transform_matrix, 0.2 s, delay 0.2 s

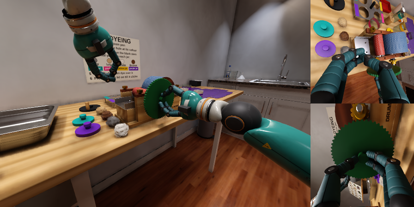R 560 -209 972, 94 33 -3, -3 -1 -100, 15, tips 0 -16 144, 12 17 146, -12 15 146. L 608 -33 1059, 60 -28 -75, 14 -89 44, 0, tips 0 0 142, 12 -2 144, -12 -1 145. Base. Head -21 17. Camera 195 -33 1082, 89 -34 -30, -36 -93 0
right matrix: 0.332 -0.029 0.943 0.560 -0.943 -0.013 0.332 -0.209 0.002 -1.000 -0.032 0.972; gripper: 0.015; thumb: 0.000 -0.016 0.144; index: 0.012 0.017 0.146; middle: -0.012 0.015 0.146
left matrix: 0.792 0.135 0.596 0.608 0.362 -0.890 -0.278 -0.033 0.493 0.436 -0.753 1.059; gripper: 0.000; thumb: 0.000 0.000 0.142; index: 0.012 -0.002 0.144; middle: -0.012 -0.001 0.145
base: 0.000 0.000 0.000
head: -0.366 0.300

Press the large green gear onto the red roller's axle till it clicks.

right matrix: 0.333 -0.027 0.943 0.559 -0.943 -0.012 0.333 -0.209 0.002 -1.000 -0.030 0.973; gripper: 0.000; thumb: 0.000 0.009 0.132; index: 0.012 -0.007 0.135; middle: -0.012 -0.005 0.137
left matrix: 0.676 0.236 0.698 0.659 0.591 -0.740 -0.321 -0.112 0.441 0.629 -0.640 1.054; thumb: 0.000 0.005 0.144; index: 0.012 -0.006 0.146; middle: -0.012 -0.003 0.147
